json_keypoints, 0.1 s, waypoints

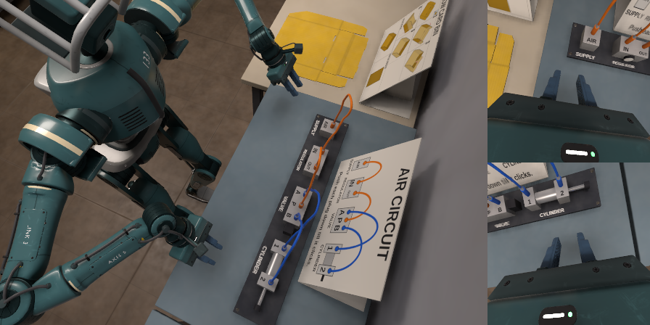R 429 -259 988, 51 1 -86, 1 -100 0, 32. L 436 347 971, 61 -1 -79, -1 -100 0, 32. Base. Camera 604 -342 1836, -22 38 -90, 91 41 -5
{"right": {"points": [368.3, -260.1, 1091.8, 428.9, -233.3, 988.4, 429.3, -285.6, 988.3]}, "left": {"points": [363.4, 347.9, 1066.0, 436.1, 321.4, 970.8, 436.8, 372.9, 970.9]}, "base": [0.0, 0.0, 0.000]}

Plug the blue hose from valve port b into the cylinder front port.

{"right": {"points": [367.9, -260.0, 1092.2, 427.3, -233.3, 988.0, 427.6, -285.6, 988.0]}, "left": {"points": [363.4, 347.1, 1065.3, 436.9, 321.4, 970.4, 437.4, 372.9, 970.9]}, "base": [-0.2, 0.1, 0.000]}
